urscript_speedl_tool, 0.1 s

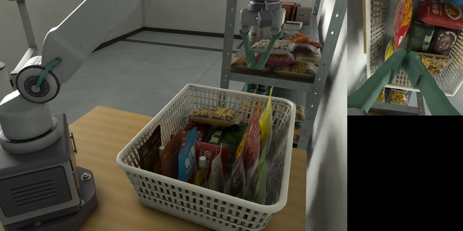R 192 210 617, 1 100 -1, -88 2 47, 0. Camera 560, 0 49 87, 100 1 0

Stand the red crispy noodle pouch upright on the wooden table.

speedl(in_tool([0.000, 0.000, 0.000, 0.00, 0.00, 0.00]), a=5)
rq_move(255)
